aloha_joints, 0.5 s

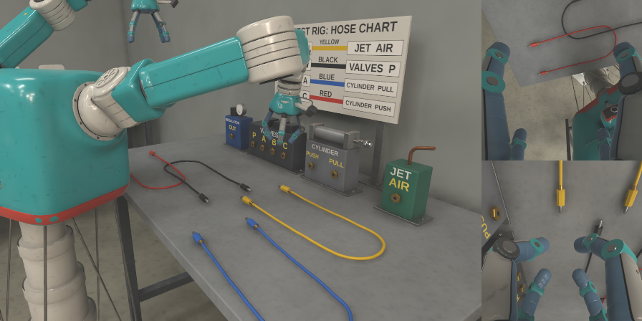R joints 127 109 -124 107 113 -77 -92, 381 -489 150, 10 16 -98, -28 95 13, 40, tips 0 -27 123, 26 0 123, 0 26 123, -26 0 123. L joints 137 17 -81 40 -52 113 -31, 418 -34 409, 0 0 -100, 0 -100 0, 126, tips 0 73 123, 73 0 123, 0 -73 123, -73 0 123. Torso joints 383. Base. Camera -478 -792 385, 85 42 -31, 44 -90 -1
[2.386, 0.300, -1.407, 0.696, -0.909, 1.974, -0.534, 1.00, 0.000, 0.073, 0.123, 0.073, 0.000, 0.123, 0.000, -0.073, 0.123, -0.073, 0.000, 0.123, 2.209, 1.903, -2.170, 1.866, 1.975, -1.345, -1.600, 0.32, 0.000, -0.027, 0.123, 0.026, 0.000, 0.123, 0.000, 0.026, 0.123, -0.026, 0.000, 0.123, 0.383, 0.000, 0.000, 0.000]

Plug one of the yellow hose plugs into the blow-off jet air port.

[2.388, 0.298, -1.407, 0.690, -0.909, 1.976, -0.535, 1.00, 0.000, 0.073, 0.123, 0.073, 0.000, 0.123, 0.000, -0.073, 0.123, -0.073, 0.000, 0.123, 2.036, 1.900, -2.250, 1.833, 1.946, -1.128, -1.723, 0.32, 0.000, -0.026, 0.123, 0.027, 0.000, 0.124, 0.000, 0.027, 0.124, -0.027, 0.000, 0.124, 0.383, 0.001, 0.000, 0.000]
